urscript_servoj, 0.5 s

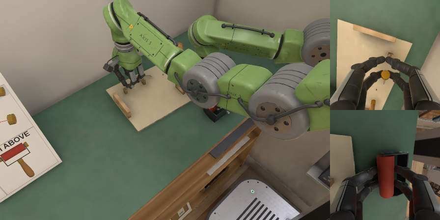R joints -30 4 59 27 64 -139 -94, 408 40 25, -37 -1 -93, -93 3 37, 31, tips 18 -21 145, 18 26 147, -18 26 147, -18 -21 145. L joints 3 34 21 44 43 -123 -131, 643 225 68, 0 -1 -100, 99 16 0, 0, tips 18 8 145, 18 -7 145, -18 -7 144, -18 8 144. Torso joints 805. Base. Camera 118 552 712, 44 -41 -80, -67 -74 1
servoj([-0.5191, 0.0628, 1.0277, 0.4751, 1.1166, -2.4293, -1.6365]) # right
rq_move(192) # right
set_thumb([0.018, -0.021, 0.145]) # right
set_index([0.018, 0.026, 0.147]) # right
set_middle([-0.018, 0.026, 0.147]) # right
set_ring([-0.018, -0.021, 0.145]) # right
servoj([0.0495, 0.5951, 0.3679, 0.7764, 0.7533, -2.1530, -2.2779]) # left
rq_move(255) # left
set_thumb([0.018, 0.008, 0.145]) # left
set_index([0.018, -0.007, 0.145]) # left
set_middle([-0.018, -0.007, 0.144]) # left
set_ring([-0.018, 0.008, 0.144]) # left
set_torso([0.805])
set_base([0.000, 0.000, 0.0000])

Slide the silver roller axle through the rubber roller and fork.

servoj([-0.5186, 0.0619, 1.0284, 0.4761, 1.1170, -2.4293, -1.6373]) # right
rq_move(223) # right
set_thumb([0.018, -0.004, 0.139]) # right
set_index([0.017, -0.004, 0.136]) # right
set_middle([-0.019, -0.004, 0.135]) # right
set_ring([-0.019, 0.006, 0.133]) # right
servoj([0.0343, 0.3922, 0.5418, 0.8694, 0.8152, -2.2532, -1.9069]) # left
set_thumb([0.018, -0.007, 0.137]) # left
set_index([0.018, 0.013, 0.133]) # left
set_middle([-0.018, 0.013, 0.134]) # left
set_ring([-0.018, -0.011, 0.134]) # left
set_base([0.000, 0.000, -0.0003])
